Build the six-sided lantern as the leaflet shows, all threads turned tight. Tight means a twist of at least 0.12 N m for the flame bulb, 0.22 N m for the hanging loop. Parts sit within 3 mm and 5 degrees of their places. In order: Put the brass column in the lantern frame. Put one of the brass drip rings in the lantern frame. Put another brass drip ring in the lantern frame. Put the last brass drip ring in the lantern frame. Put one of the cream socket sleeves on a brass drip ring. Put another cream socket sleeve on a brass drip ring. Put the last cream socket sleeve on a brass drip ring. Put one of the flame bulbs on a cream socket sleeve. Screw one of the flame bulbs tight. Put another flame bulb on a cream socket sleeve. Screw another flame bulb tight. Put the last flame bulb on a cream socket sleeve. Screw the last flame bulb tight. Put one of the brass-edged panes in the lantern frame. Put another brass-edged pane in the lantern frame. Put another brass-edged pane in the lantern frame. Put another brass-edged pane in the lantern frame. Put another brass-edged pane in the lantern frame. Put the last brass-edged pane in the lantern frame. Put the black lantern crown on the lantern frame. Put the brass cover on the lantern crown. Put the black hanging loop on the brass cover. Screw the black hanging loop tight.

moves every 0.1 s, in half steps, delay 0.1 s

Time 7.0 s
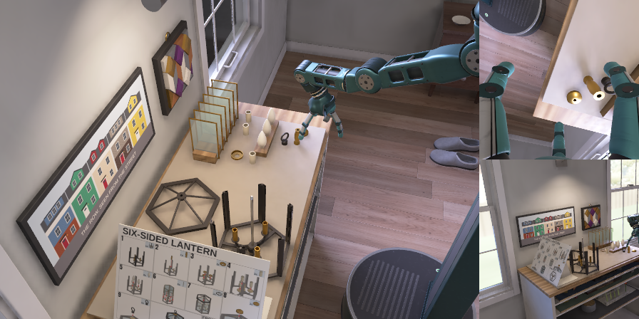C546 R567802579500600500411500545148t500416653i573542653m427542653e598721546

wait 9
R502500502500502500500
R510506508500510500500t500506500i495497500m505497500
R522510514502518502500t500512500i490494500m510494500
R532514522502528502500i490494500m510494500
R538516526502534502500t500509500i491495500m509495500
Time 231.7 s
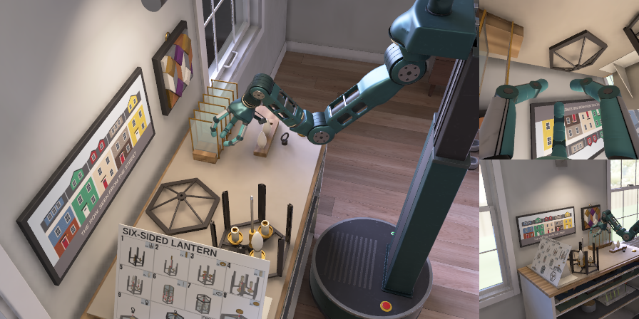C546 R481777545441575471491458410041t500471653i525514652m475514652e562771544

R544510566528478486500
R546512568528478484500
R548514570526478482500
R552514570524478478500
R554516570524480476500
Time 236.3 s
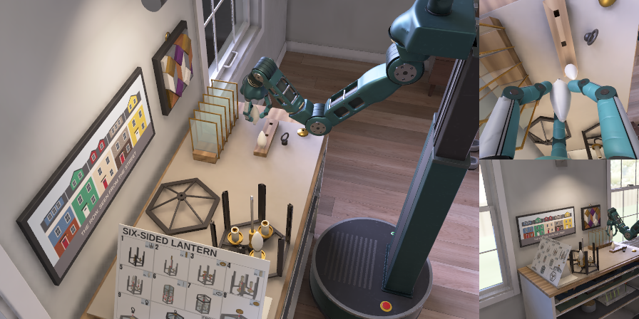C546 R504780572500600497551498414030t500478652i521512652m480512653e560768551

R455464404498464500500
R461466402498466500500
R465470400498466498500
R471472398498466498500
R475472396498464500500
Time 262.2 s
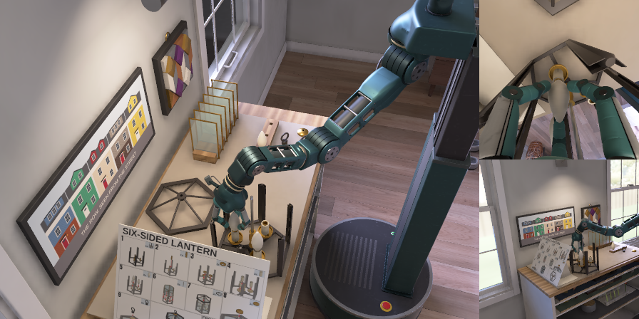C546 R489789461505600498596496527032t500476654i520512653m479512653e556751501

R502502500504580498500t500509496i491495496m509495496
R500500500506600498500t500511496i489494495m512493495
R500500500508600500500
R500498502506564500500
R500498502
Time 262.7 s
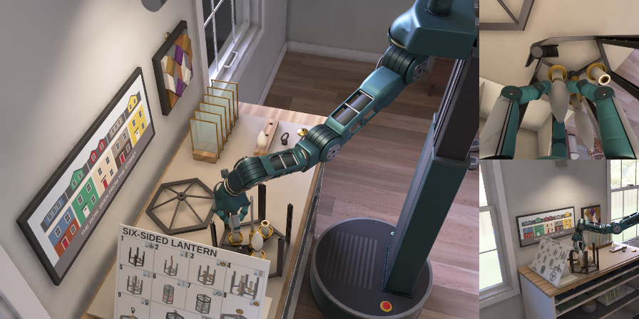C546 R490790461505600499589495455030t500476653i519511652m480512652e554739494

hold
hold
Rt500505498i495497498m506497498
Rt500499500i500500501m501500500
R500498502500498500500i501500500m499500500
R500500502498490500500t500498500i501501500m499501500
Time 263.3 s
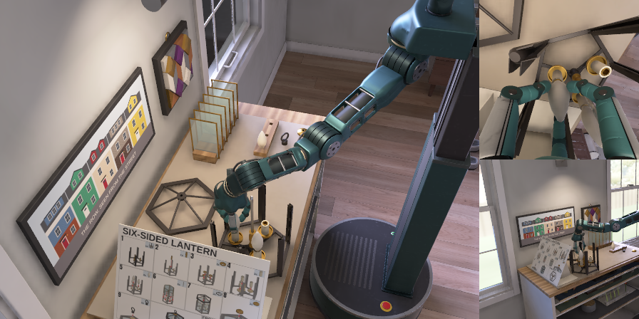C546 R490790461505600499587495452032t500475653i520512653m479512652e554738493

R500500502496456500500i501501499m499501500
R500500500496418500500
R500500500496398502500
R500500500494400502500
R500500502496436502500m501500500
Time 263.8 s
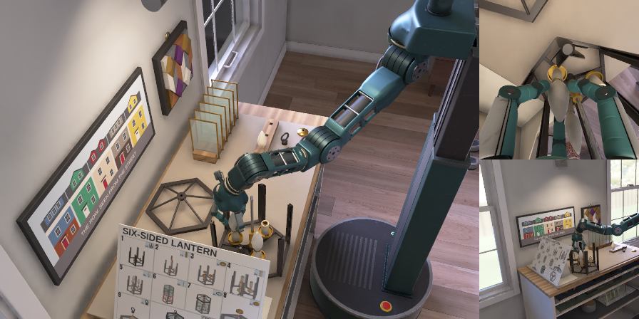C546 R490790461505600499599495511035t500474653i521512652m477513653e556750501

hold
R500500500
hold
hold
hold
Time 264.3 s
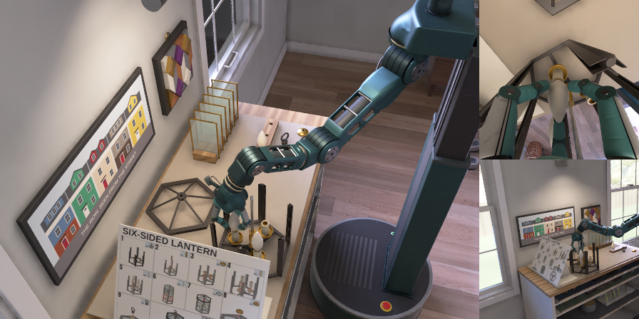C546 R489790462505600499596496529035t500474653i521512652m478513653e556751502

Rt500506500i497498501m505497500
R500500500500502500500
Rt500501499i496498500m500500499
R502500500500510500500t500504498i498499499m504498498
R502502500502544498500t500507497i494496497m508495497
R500502500504580498500t500510497i492496496m510494496
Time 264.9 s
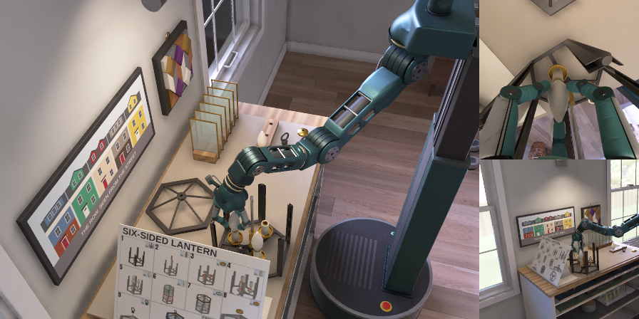C546 R489790462505600498599495514031t500475653i519511653m479512653e556750500

R500500500506600500500i492495496m510494496
R500500500506600500500t500510497i491495496m511493495
R500500500504564500500t500511496i490494495m512493495
Ri489494495
R500498502t500509497i491495496m511493496
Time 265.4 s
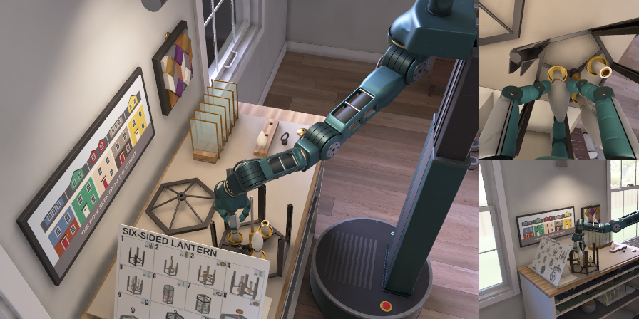C546 R490790461505600498587495452030t500477653i519511652m479512653e554739494

Rt500508497i493496497m509494497
hold
Rt500506498i494497498m507496497
Rt500502499i498499499m503498499
Rt500499500i501500500m499500500
R500500500t500499500
R500500500500490500500t500498500i502501500m498501500
R500500500498454500500
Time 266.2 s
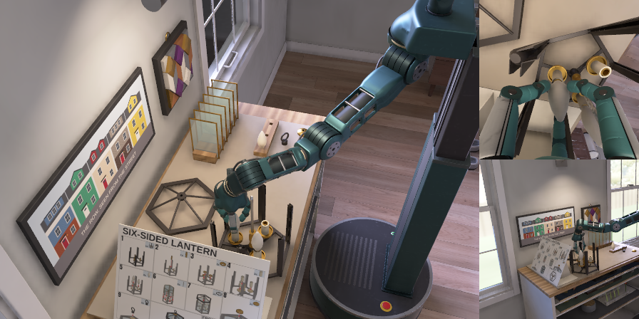C546 R489789461505600498589495454034t500474653i521512653m478513653e555739494

R500502500496418500500
R500502502494398502500m500500499
R500500502494402502500t500501500m501499500
R500498502496438502500
Rt500501499
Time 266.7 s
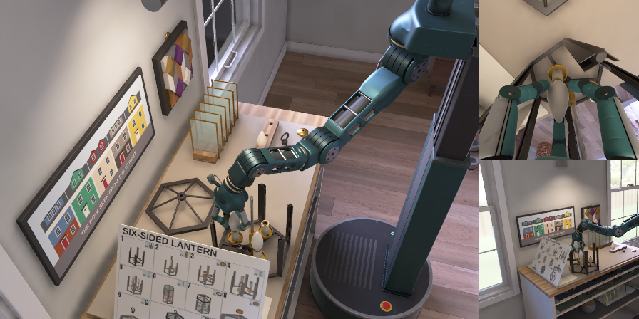C546 R489790462505600499596496527035t500474653i522512653m477513653e556751502

R500500500500496500500
hold
R500500500
Rt500503500i497498500m504498500
R500500500500502500500t500505500i495497500m506497499
Rt500501500m502499499
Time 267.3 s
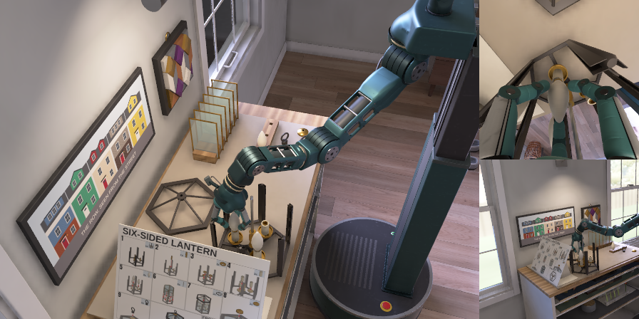C546 R489790461505600499596496529033t500475653i521512653m478512653e556751502

R502500500500504500500t500502499i498499499m504498498
R500500500500510500500t500505497i494496496m508495496
R500502500502544498500t500508497i492495496m510494496
R500500500504580498500i492495496
R500500500506600498500
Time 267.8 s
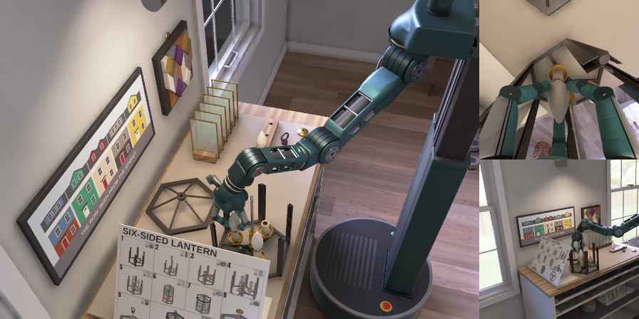C546 R489790461506600498600494506030t500476652i519511652m480512653e556748499

R500500500506598500500t500508497i491495496m511494495
R500498502504564502500t500509497i490494495m512493495
Ri489493495
R500498502502504500500t500508497i491494496m511493496
Rt500507497i492495496m510494496
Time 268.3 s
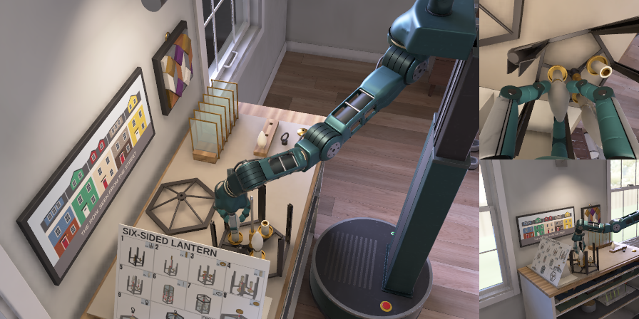C546 R490790461505600498587495452030t500476652i519511652m480512653e555739493

Rt500508497i491495496m511493496
Rt500506498i493496497m509495497
Rt500502499i497498499m503498499
R500500502500498500500t500499500i501500500m499500500
Rt500499500i501501500m499501500
R500500502498492500500t500498500i502501500m499501500
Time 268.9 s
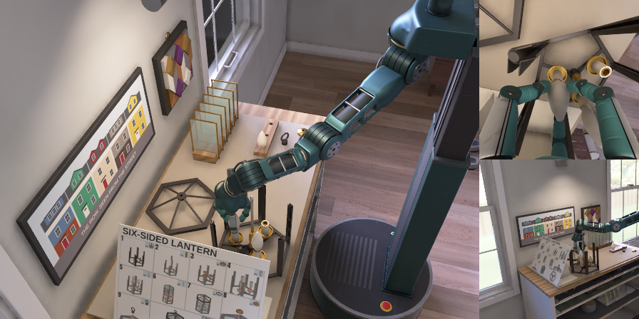C546 R490790461505600499588495452032t500475653i520512653m478513653e555739493

R500500500498456500500
R500502500496418500500t500499500
R500500500494398500500t500501500
R500498502494400502500i501501500
R498498502496436502500
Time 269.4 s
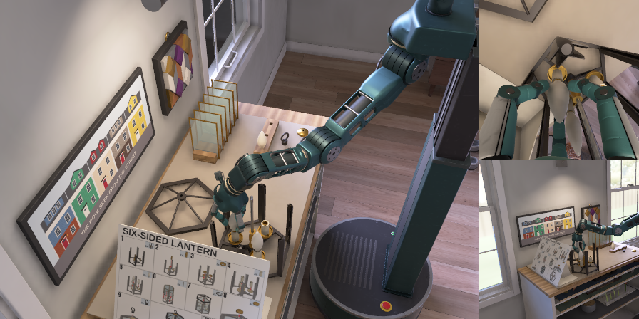C546 R490790461505600499599495511035t500473653i521512653m477513653e556750501

hold
R500500500500496500500
hold
hold
R502500500500502500500t500503500i497498500m504498499
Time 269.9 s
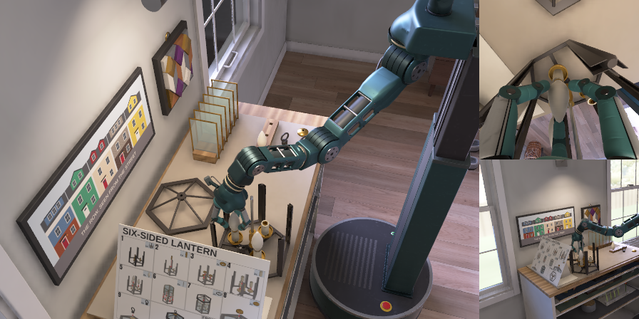C546 R489790461505600499595496529035t500474653i522513653m477513653e556751502

R502500500500504500500t500505500i495497500m506496499
Rt500501499
R500500500500510498500t500500499m501499499
R500502500502544498500t500505498i495497497m505497497
R500502500504580498500t500510497i491495495m509494495
